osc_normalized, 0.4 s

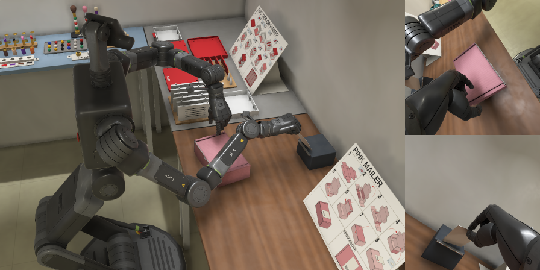R 698 -54 974, 71 4 -70, 70 4 71, 0, tips 16 40 123, 18 51 125, 6 44 64, -9 41 57, -21 40 52. L 416 104 920, -5 23 -97, -20 95 24, 30, tips 15 -16 124, 15 -77 126, 6 -44 75, -10 -41 66, -21 -39 59. Base. Camera 8 -1267 2088, 19 74 -65, 97 -25 1

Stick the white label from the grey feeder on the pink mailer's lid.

[-0.003, 0.002, 0.009, 0.000, 0.000, 0.000, 1.00, 0.000, 0.000, 0.000, 0.000, 0.000, 0.000, 0.000, 0.011, -0.008, -0.006, 0.004, -0.004, -0.003, 0.007, -0.003, 0.002, 0.000, -0.001, 0.000, 0.000, 0.000, 0.39, 0.000, 0.000, 0.000, 0.000, 0.000, 0.000, 0.000, 0.000, 0.000, 0.000, 0.000, 0.000, 0.000, 0.000, 0.000, 0.000, 0.000, 0.000]
